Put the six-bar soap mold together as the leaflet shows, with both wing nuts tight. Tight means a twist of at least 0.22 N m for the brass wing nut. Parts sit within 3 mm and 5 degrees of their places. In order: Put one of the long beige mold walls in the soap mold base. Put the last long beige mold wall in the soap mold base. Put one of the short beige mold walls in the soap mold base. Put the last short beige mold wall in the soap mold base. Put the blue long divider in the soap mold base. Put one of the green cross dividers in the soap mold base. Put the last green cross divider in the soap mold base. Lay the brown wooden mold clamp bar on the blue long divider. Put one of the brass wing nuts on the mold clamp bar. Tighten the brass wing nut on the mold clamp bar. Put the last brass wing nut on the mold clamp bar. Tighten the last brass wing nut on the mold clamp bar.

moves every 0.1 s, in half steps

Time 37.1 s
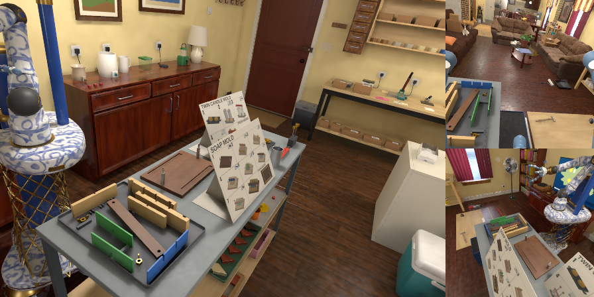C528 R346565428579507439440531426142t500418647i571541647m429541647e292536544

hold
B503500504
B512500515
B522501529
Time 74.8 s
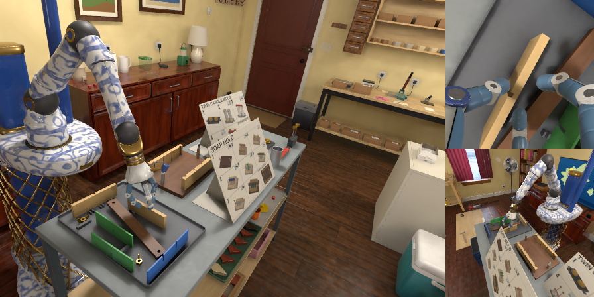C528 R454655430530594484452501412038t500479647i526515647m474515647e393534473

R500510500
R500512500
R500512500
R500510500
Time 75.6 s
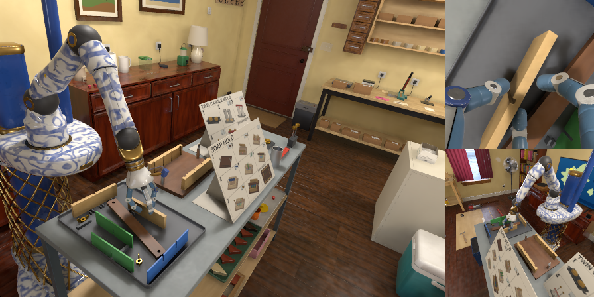C528 R454660430530594484452501412038t500479647i526515647m474515647e395537471

R500510500
R500510500
R498510501
hold
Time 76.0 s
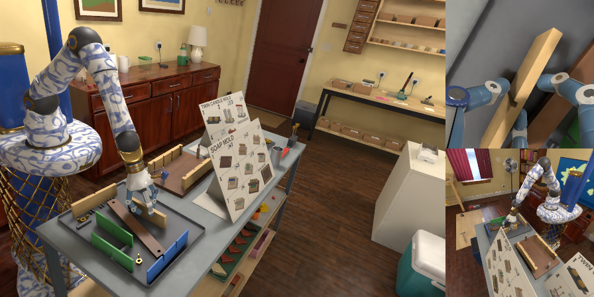C528 R454662430530594484452501412038t500479647i526515647m474515647e396538469

hold
hold
Rt500513500i490494500m510494500
hold
Ri490494500m510494500
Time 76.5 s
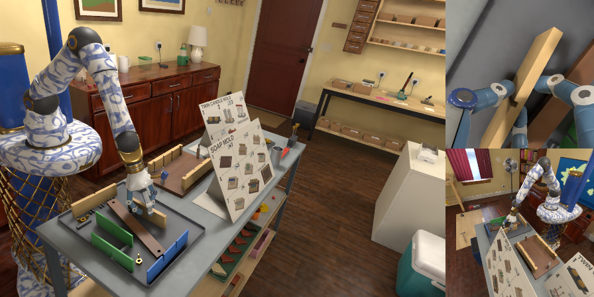C528 R454662430530594484452501412024t500487647i520512647m480512647e396538469

Rt500508499i493495499m507496499
Rt500512497i490492498m509493498
Rt500515494i489490496m511490496
Rt500518491i489487494m511488495
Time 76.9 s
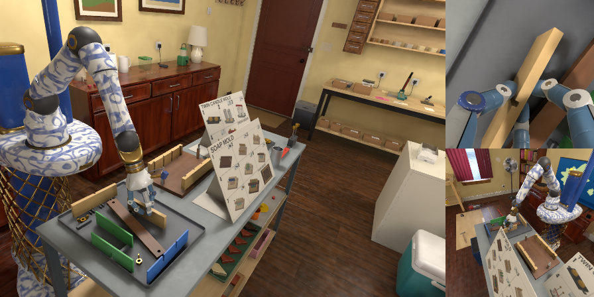C528 R454662430530594484452501412016t500489649i514512648m486512648e396538469

Rt500520488i491485493m509485494
Rt500522485i494484493m506484493
hold
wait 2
R500478500
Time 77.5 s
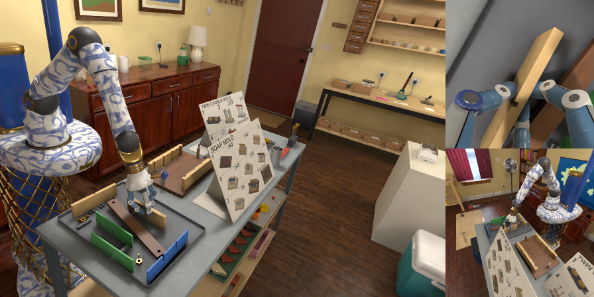C528 R454662430530594484452501412014t500489648i513511647m487511647e396538469

R501456504
R505438528
R509430555
R514438585501498502500
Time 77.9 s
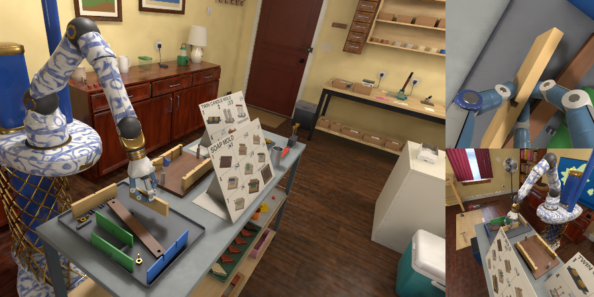C528 R455650436531594484452501412014t500489648i513511647m487511647e391531479

R517450603
R518458611
R517460614500500500500
R519458613500498500500
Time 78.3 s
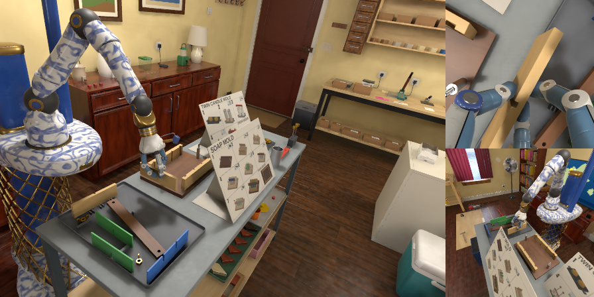C528 R458641457530594485453501412014t500489648i513511647m487510647e385527497

R518458611
R517464609
R516474599
R511502565
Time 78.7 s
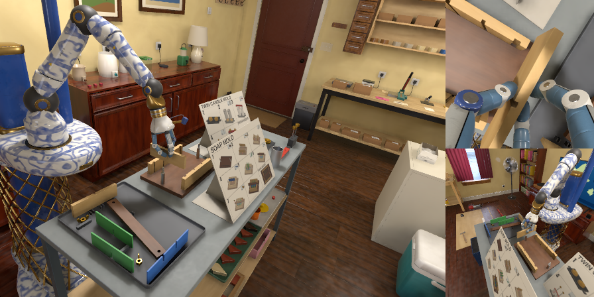C528 R462632483530594484453500412014t500489648i513511647m487510647e379526510

R504528526
R502524506
hold
hold
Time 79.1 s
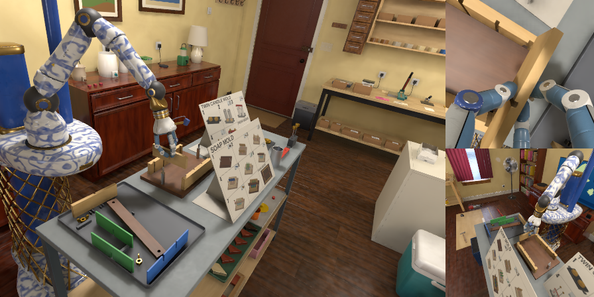C528 R463636487530594485453500412014t500489648i513511647m487510647e381528513

hold
R500518500500498500500
R500534500
R500536500
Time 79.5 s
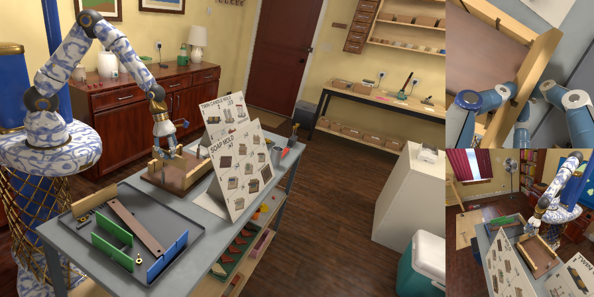C528 R463640487530594485454500411014t500489648i513511647m487510647e383529513

R500530500
R500516500
hold
hold
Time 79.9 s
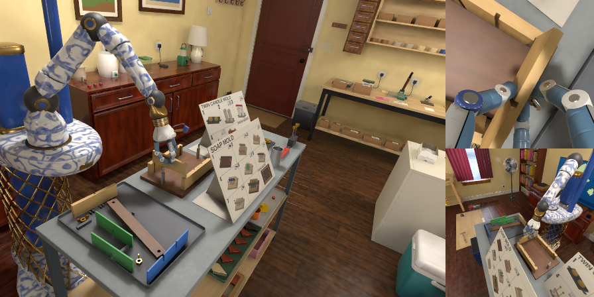C528 R463644487530594485454500411014t500489648i513511647m487510647e386531513

hold
R498500501
R498502501
R500506500
R500510500
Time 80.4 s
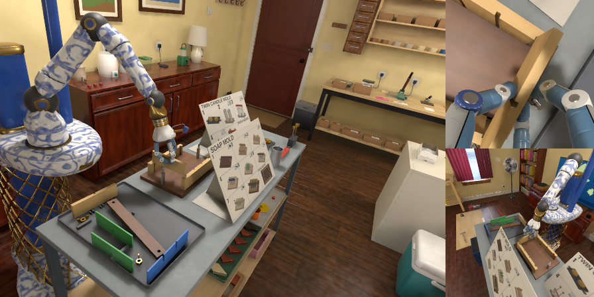C528 R463645487530594485454500411014t500489648i513511647m487510647e386531513

R500510500
R500510500
R499510498
R499510498
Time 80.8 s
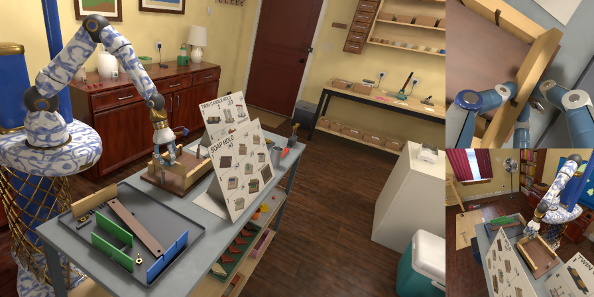C528 R463647487530594485454500411014t500489648i513511647m487510647e388532513

R500510500
R500510500
R500510500
R498510501
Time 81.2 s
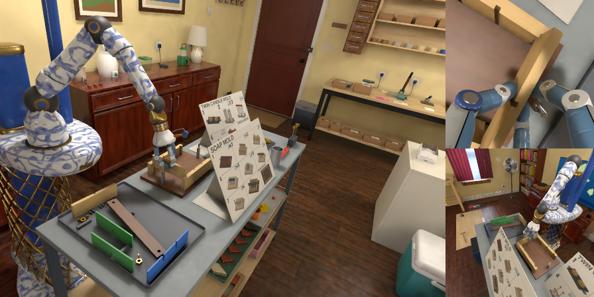C528 R463649487530594485454500411014t500489648i513511647m487510647e389533513

R498510501
R500510500
R500510500
R500510500
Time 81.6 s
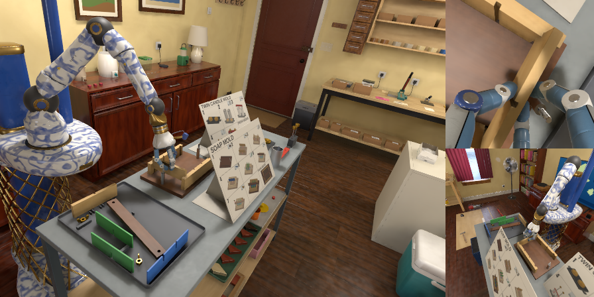C528 R463652487530594485454500411014t500489648i513511647m487510647e390534513

R499510498
R499510498
R500510500
R500510500
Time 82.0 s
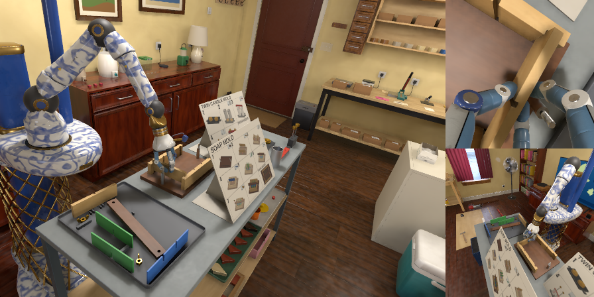C528 R463655487530594485454500411014t500489648i513511647m487510647e392535512

R500510500
R498512501
R500512500
R500510500
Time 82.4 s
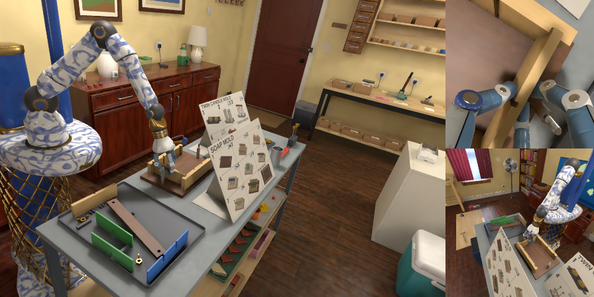C528 R463657487530594485454500411014t500489648i513511647m487510647e394536512

R500508500
R498508501
R500506500
hold
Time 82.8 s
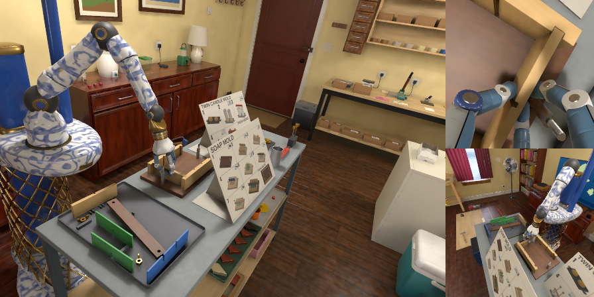C528 R463659487530594485454501411014t500489647i513511647m488510647e395537512

R500500500
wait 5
Rt500499500i503502500m497502500
Rt500490498i508505499m492505499
hold
Rt500490497i509503498m491503498
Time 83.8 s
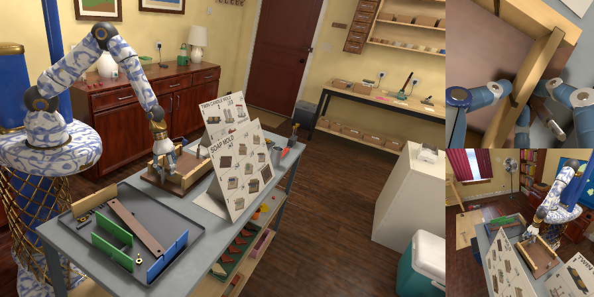C528 R463659487530594485454501411029t500480646i519515646m481514646e394537512

Rt500493500i509504500m490504500
Rt500498501i506501501m493501501
Rt500502502m496500502
Ri501499501
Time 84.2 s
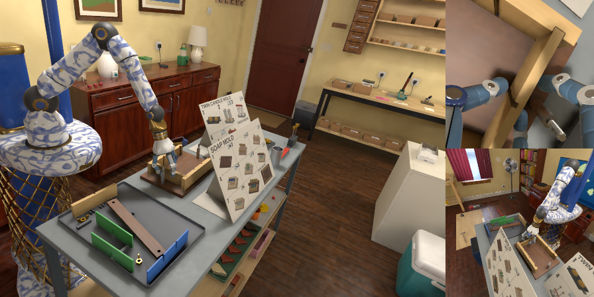C528 R463659487530594485454501411040t500477647i526516646m473516646e395537512

hold
Rt500501500i500499500
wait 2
R499476498
R497450497500498500500
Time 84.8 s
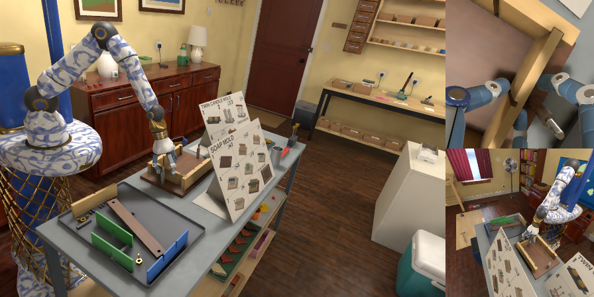C528 R463657487530594485454501411039t500479647i526515646m474515647e393536512

R479430485499486503500
R461426466498472507500
R439458443496456512500
R420496428496442517500
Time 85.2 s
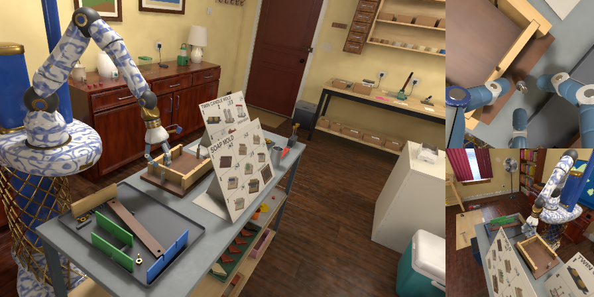C528 R454644480529595489473497404039t500479647i526515646m474515647e382526502

R411514423497436519500
R409516422497436519500
R410514424497436519500
R411516423497436519500
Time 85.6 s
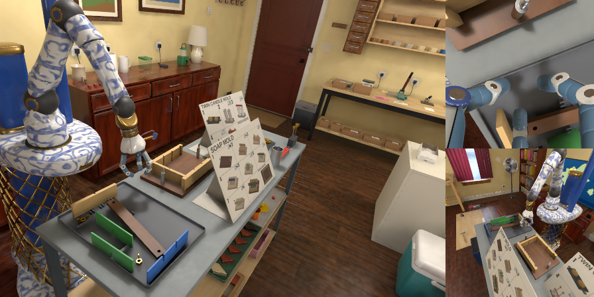C528 R435647463519598498522494403039t500479647i526515646m474515647e376522484

R412516423496436517500
R411516423494436517500
R412516425495436519500
R418516429497440519500
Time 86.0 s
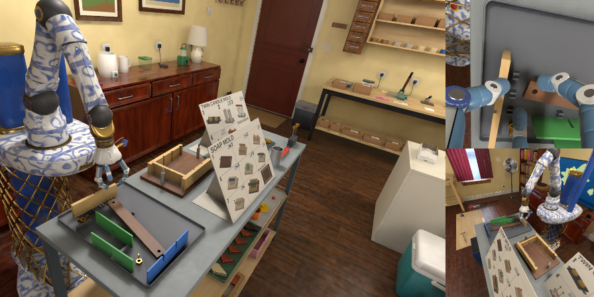C528 R417650449509600501562495421039t500479647i526515646m474515647e372522473

R435514444497454514500
R455508462497470510500
R479504480496484506500
R495502493
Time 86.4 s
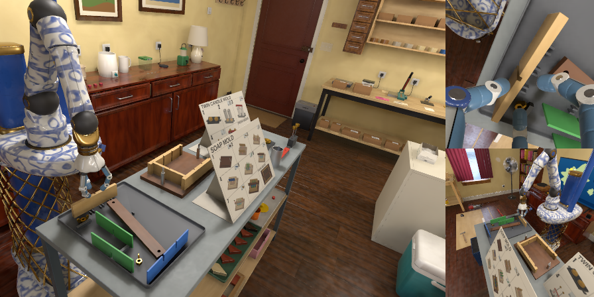C528 R404653438500600500583500445039t500479647i526515646m474515647e371522468

hold
hold
R500502500
R500506500
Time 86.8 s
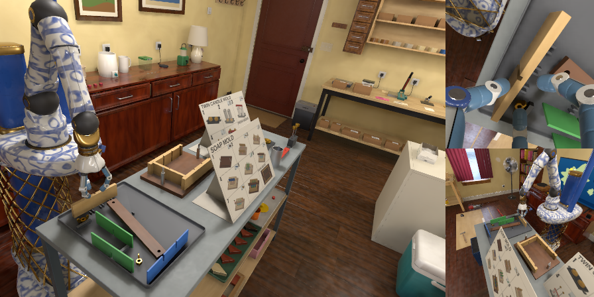C528 R404653438500600500583500445039t500479647i526515646m474515647e371522468

R500510500
R500512500
R500510500
R500510500
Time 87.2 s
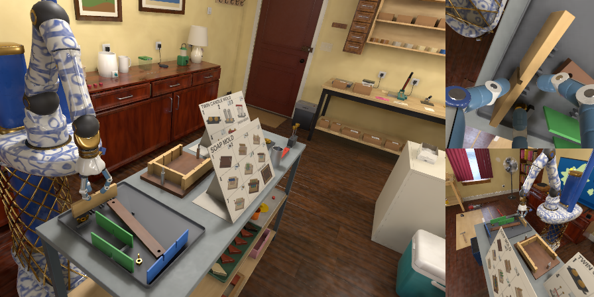C528 R404655438499600500583500445039t500479647i526515646m474515647e373524467

R500510500502500499500
R500512500
R499512498
R500510500
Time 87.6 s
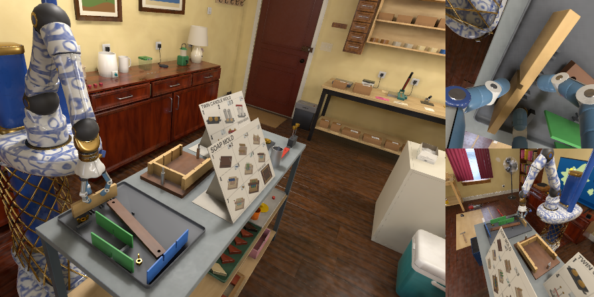C528 R404658438500600500583501445039t500479647i526515646m474515647e375525465

R500510500
R500510500
R500510500
R500510500
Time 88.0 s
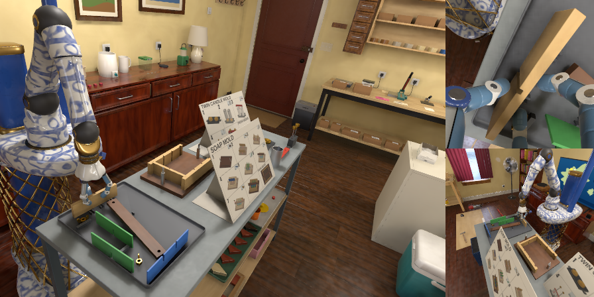C528 R404661438500600500583501445039t500479647i526515646m474515647e376526464

R500506500
hold
hold
Rt500513499i490494500m510494500
Rt500513499
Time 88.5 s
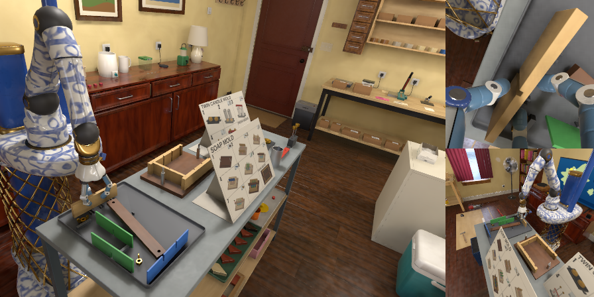C528 R404661438500600500583500445035t500481647i525514647m475515647e377527464

Rt500511500i490494500m510494500
Rt500508499i492495499m507495499
Rt500512498i490492498m509493498
Rt500515495i490490497m511490496
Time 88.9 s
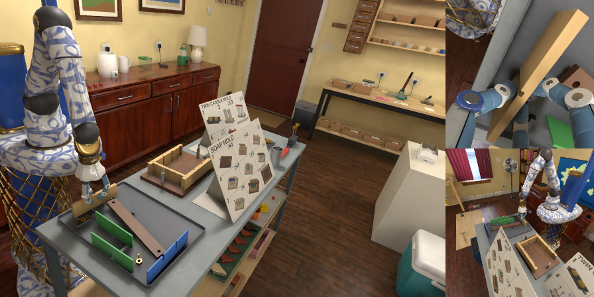C528 R404661438500600500583500445018t500488649i516512648m484512648e376526464

Rt500518492i490487495m511488494
Rt500520489i492484494m510485493
Rt500522485i495483492m506484492
hold
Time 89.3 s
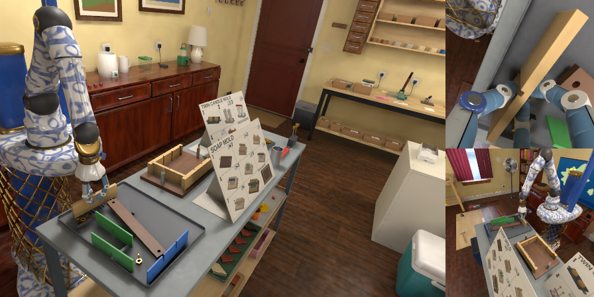C528 R404661438500600501583501445014t500489649i513511648m487511647e376526464

hold
hold
R500478500
R502454506500498500500
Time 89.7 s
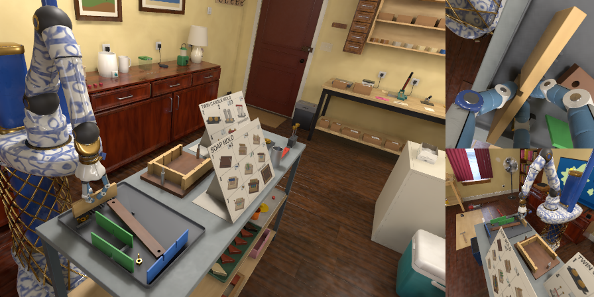C528 R404659438500600501583501445014t500489648i514510646m487511646e375526465

R513440533500486500500
R527438567500472500500
R541452593501462502500
R549468608499456503500
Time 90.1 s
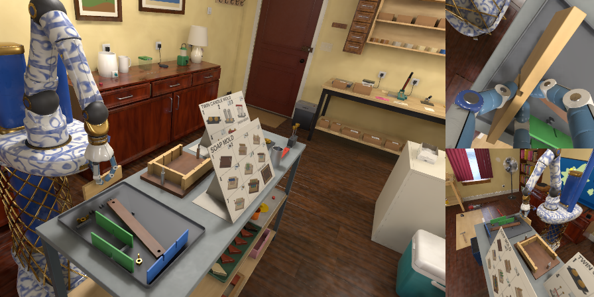C528 R410647451500600500592500461014t500489648i514510646m487511646e368520476

R557478611501452502500
R561482611501452502500
R566484607501452502500
R572484605503452501500
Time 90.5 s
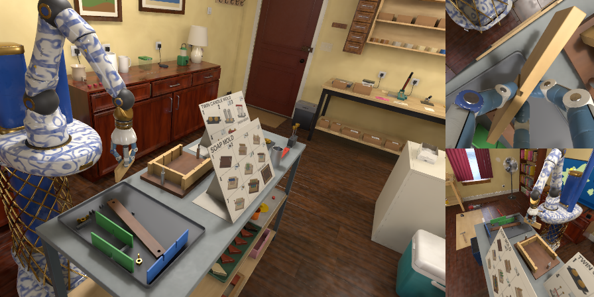C528 R423643475498600498600502496014t500489648i514510646m487511646e370519483

R575488603503452501500
R580490599501452502500
R587492595500452500500
R592492591502452499500
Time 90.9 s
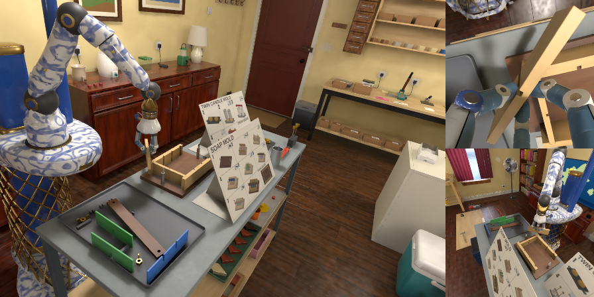C528 R441640497497600497595504532014t500488648i514510646m487511646e382524488

R594490585503452501500
R597490582502452499500
R601490576502452499500
R604488573500452500500
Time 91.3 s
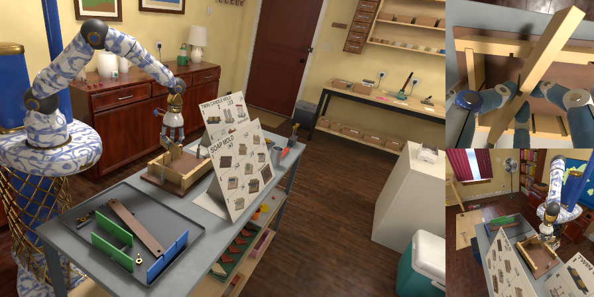C528 R462638515497600497576505564014t500488648i514510646m488511646e397536493

R604488568500454500500
R599488560501458497500
R580492544501466497500
R556494527499476498500
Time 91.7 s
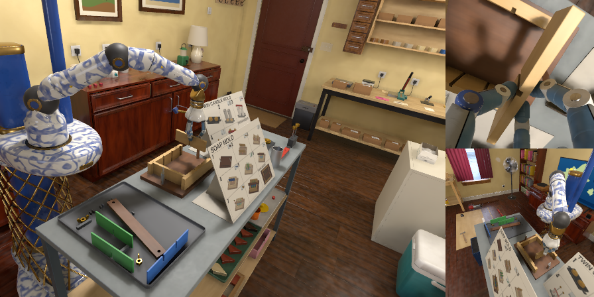C528 R481635527497600496555505583014t500488648i514510646m488511646e411553500

R529496514
hold
R500500500501500497500
hold
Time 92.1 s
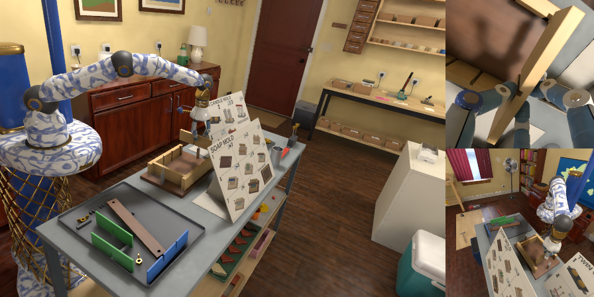C528 R486635529498600496549505587014t500488648i514510646m488511646e413557502

hold
R499516498
R497534497499502503500
R499536498
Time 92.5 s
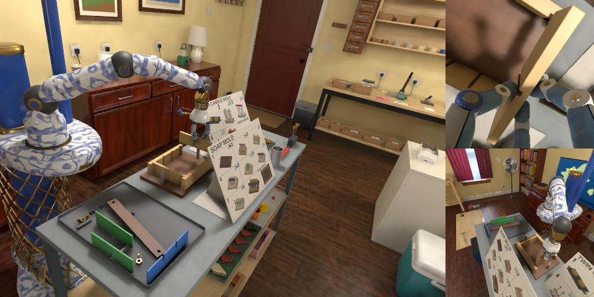C528 R486638529497600496549505587014t500488648i514510646m488511646e414559502

R500528500
R498516501
R500504500
hold
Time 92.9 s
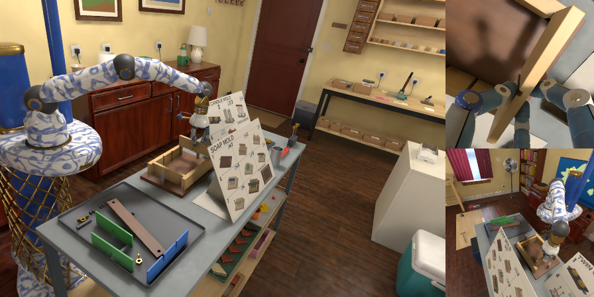C528 R486643529497600495549506587014t500488648i514510646m488511646e415560502

hold
hold
R500502500
R500504500
R499506498
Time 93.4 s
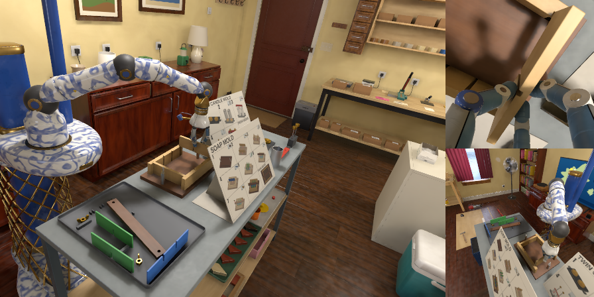C528 R486643529497600496549505587014t500488648i514510646m488511646e415561502

R499508498
R500510500
R498512501
R498512501
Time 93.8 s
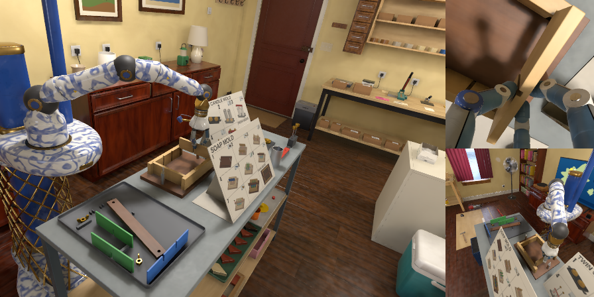C528 R486646529497600495549506587014t500488648i514510646m488511646e415561502

R500510500
R500510500
R499510498
R499510498
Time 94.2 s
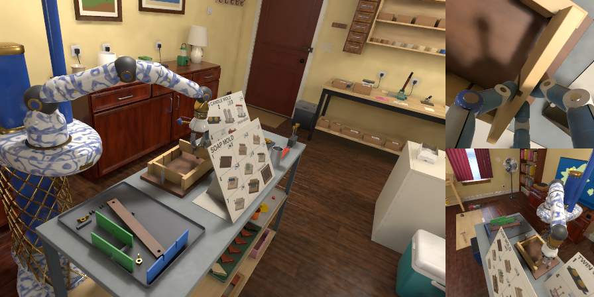C528 R486648529497600496549506587014t500488648i514510646m488511646e416562502

R500510500
R500510500
R500510500
R500510500
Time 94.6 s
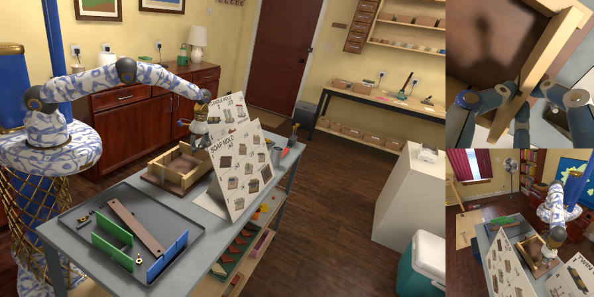C528 R486651529497600496549506587014t500488648i514510646m488511646e416563503

R498510501
R498510501
R500510500
R500510500
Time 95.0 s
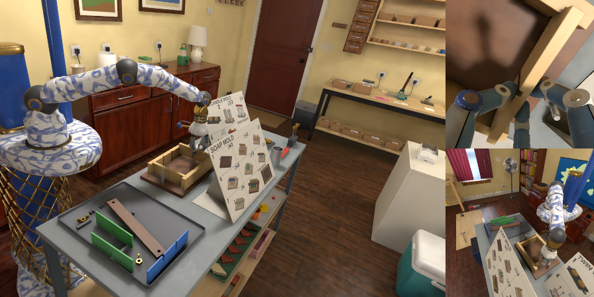C528 R486653529497600496549506587014t500488648i514510646m488511646e417564503

R500510500
R500510500
R500510500
R499508498
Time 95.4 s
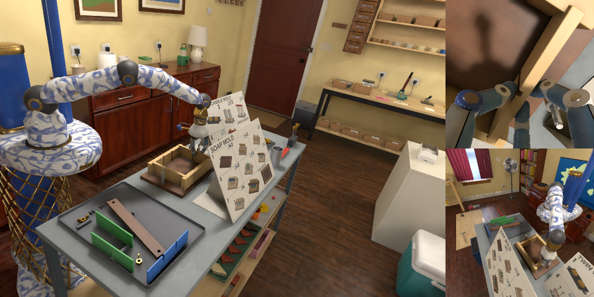C528 R486656529497600496549506587014t500488648i514510646m488511646e417566503

R499508498
R500510500
R500510500
hold
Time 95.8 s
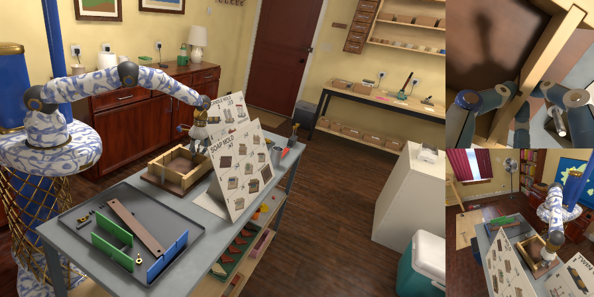C528 R486657529497600496549505587014t500488648i514510646m488511646e418567503

hold
Rt500489499i509505499m492505498
Rt500490497i508504498
Rt500490497i508504498
Rt500493500i510506500m490506500
